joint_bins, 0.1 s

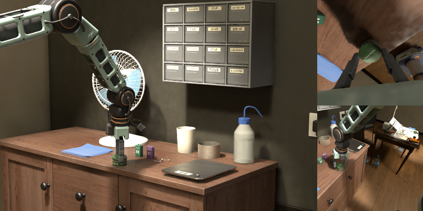R joints 4 68 5 73 8 34 26, 713 24 29, 11 15 -98, -55 -81 -18, 53. Torso joints 241. Camera -586 -1299 465, 75 65 -13, 66 -75 0

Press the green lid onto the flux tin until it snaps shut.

121 131 121 121 125 136 135 138 128
